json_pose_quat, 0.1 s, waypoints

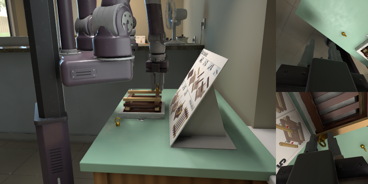R 315 7 96, 0 0 -100, -78 63 0, 28. L 296 308 171, -1 -1 -100, -3 -100 1, 36. Base. Camera -151 -907 338, 36 90 -25, 92 -38 -2
{"right": {"position": [0.315, 0.007, 0.096], "rotation": [0.001, -0.432, 0.902, 0.000], "gripper": 0.028}, "left": {"position": [0.296, 0.308, 0.171], "rotation": [0.003, 1.000, -0.015, -0.005], "gripper": 0.036}, "base": [0.000, 0.000, 0.000]}

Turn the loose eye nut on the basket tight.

{"right": {"position": [0.314, 0.007, 0.097], "rotation": [0.002, -0.633, 0.774, 0.002]}, "left": {"rotation": [0.003, 1.000, -0.016, -0.004]}, "base": [0.000, -0.001, 0.001]}
